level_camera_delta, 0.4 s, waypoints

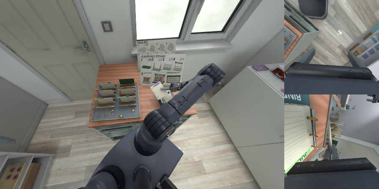R 171 647 492, -96 26 3, -26 -92 -31, 3. L -608 454 18, 0 100 0, -69 0 -72, 110. Base. Head -46 56. Camera 755, 0 83 56, 100 0 0

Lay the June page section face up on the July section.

R559509487478520516497 L500500500500500500500 B501500500 E500500
